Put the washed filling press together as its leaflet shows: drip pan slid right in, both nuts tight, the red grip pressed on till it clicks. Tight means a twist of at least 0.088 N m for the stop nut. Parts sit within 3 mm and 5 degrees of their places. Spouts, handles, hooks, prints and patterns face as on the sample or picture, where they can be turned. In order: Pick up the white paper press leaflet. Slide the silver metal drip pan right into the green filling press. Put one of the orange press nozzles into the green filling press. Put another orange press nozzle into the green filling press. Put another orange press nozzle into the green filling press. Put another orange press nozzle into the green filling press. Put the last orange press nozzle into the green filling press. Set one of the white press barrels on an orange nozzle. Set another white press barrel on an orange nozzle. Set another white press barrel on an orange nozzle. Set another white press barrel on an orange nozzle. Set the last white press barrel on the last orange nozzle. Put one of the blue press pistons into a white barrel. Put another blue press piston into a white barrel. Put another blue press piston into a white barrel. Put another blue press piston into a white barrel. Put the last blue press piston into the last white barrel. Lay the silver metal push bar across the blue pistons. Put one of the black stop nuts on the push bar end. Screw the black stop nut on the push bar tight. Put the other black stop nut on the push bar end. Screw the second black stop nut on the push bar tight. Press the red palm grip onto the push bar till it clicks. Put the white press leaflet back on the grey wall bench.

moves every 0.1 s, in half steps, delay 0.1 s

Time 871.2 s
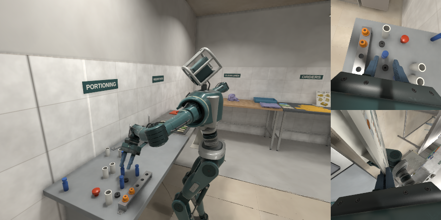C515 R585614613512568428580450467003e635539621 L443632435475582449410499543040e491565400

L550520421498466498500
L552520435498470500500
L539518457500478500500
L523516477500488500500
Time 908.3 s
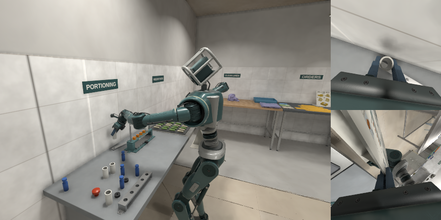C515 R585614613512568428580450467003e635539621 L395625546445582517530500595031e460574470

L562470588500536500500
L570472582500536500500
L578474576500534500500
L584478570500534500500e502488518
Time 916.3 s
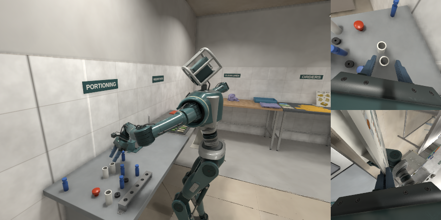C515 R585614613512568428580450467003e635539620 L416636465455582465440501580052e474575419

L494538494502500502500
L496542494
L496542496
L496536498
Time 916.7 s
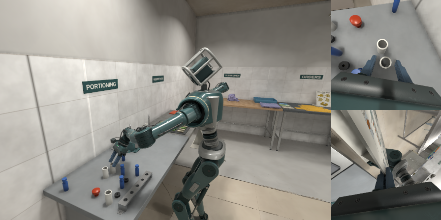C515 R585614613512568428580450467003e635539620 L415644464454582465440500580052e475577419

L498528498
L498518500
hold
hold
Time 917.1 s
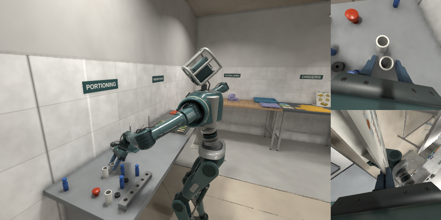C515 R585614613512568428580450467003e635539620 L414649464454582465440500580052e474580421

L500498500500500500475
hold
L500500498
hold
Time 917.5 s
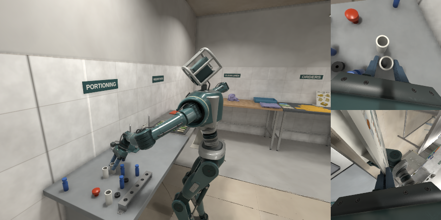C515 R585614613512568428580450467003e635539620 L414649463454582465440500580031e474580421

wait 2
L500500500500500500495
L500492500
L500480500
L498462504500504500500
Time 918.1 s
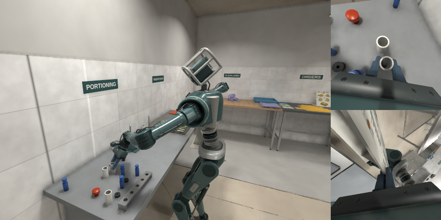C515 R585614613512568428580450467003e635539620 L414647463454582466440500580031e475579420

L496448510500512500500
L489434528500522500500
L485428550500532498500
L482428568500536500500
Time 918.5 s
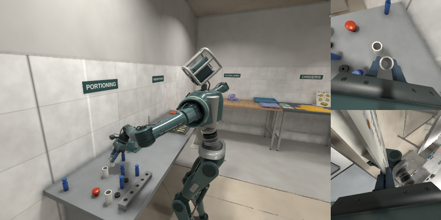C515 R585614613512568428580450467003e635539620 L413636468450582471450500586031e475576419

L482434580500538500500
L484442588500538500500e475478531
L486448592500538500500
L491452596500538500500
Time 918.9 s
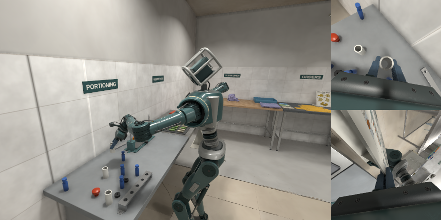C515 R585614613512568428580450467003e635539620 L409621488444582488480500598031e469570425

L495456598500538500500
L501460598500538500500
L505464598500538500500
L509468600502538500500
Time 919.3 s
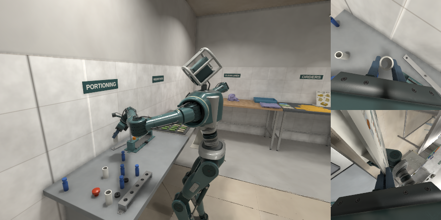C515 R585614613512568428580450467003e635539620 L409612509443582504508501600031e464568435

L515470600502538500500
L523474601500538500500
L529478601500538500500
L535482599502538500500
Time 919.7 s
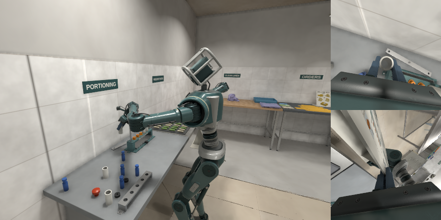C515 R585614613512568428580450467003e635539620 L414606531447582520536500593031e461567447

L541486597502538500500
L548492593500538500500
L554498589500538500500
L562508586500538500500e497496550
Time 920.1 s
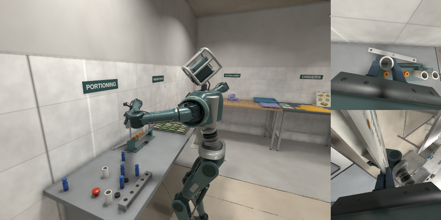C515 R585614613512568428580450467003e635539620 L424604551455582535561500579031e459567458

L566516580500538500500e499502546
L566530572500536500500
L566546562502536500500
L555556543502534500500
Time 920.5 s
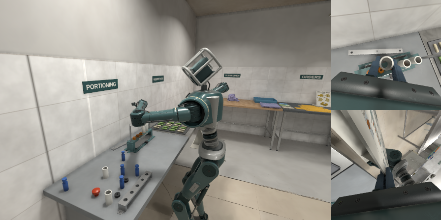C515 R585614613512568428580450467003e635540620 L438611567466582546580500559031e459570467

L539560525500530500500
L520552511500520500500
L508536504500510500500
L502518500
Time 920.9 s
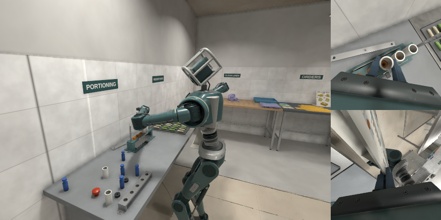C515 R585614613512568428580450467003e635540620 L443622571473582551589501546031e460575468

L500506500
hold
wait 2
L500502500
L500506500
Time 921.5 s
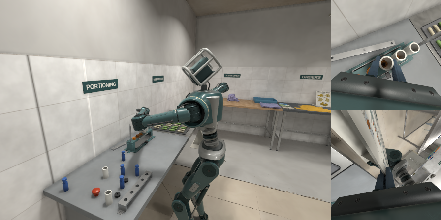C515 R585614613512568428580450467003e635540620 L443622571473582551589501546031e461576468

L500510498
L500512498
L500510500
L500510500
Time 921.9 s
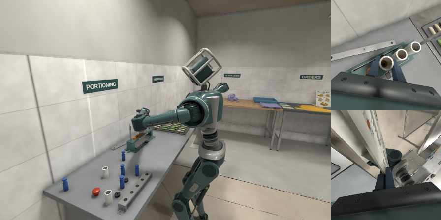C515 R585614613512568428580450467003e635540620 L443625571473582551589500546031e461577468

L500510500
L500510500
L500510500
L500510500
